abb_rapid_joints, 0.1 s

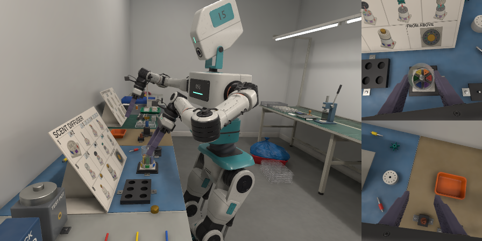R joints 92 74 -80 128 -103 90 65, 439 -328 179, 37 -9 -92, -22 -97 0, 60. L joints 74 30 -84 132 -131 96 85, 408 59 95, 48 -10 -87, -20 -98 0, 57. Torso joints 354. Base. Camera 641 918 449, -39 -89 -24, -92 39 5
T_ROB_R: MoveAbsJ [92.3,74.1,-79.9,127.6,-102.5,90.3,65.3], vmax, fine, tool0;
T_ROB_R: g_MoveTo 59.6;
T_ROB_L: MoveAbsJ [74.1,30.3,-83.7,131.9,-130.8,96.1,84.9], vmax, fine, tool0;
T_ROB_L: g_MoveTo 57.2;
Set_torso [354.2];
Set_base [0.0,0.0,0.0];

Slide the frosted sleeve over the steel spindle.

T_ROB_L: MoveAbsJ [72.8,30.4,-84.9,131.6,-132.8,95.3,85.0], vmax, fine, tool0;
T_ROB_L: g_MoveTo 47.5;
Set_base [-0.1,0.0,0.0];
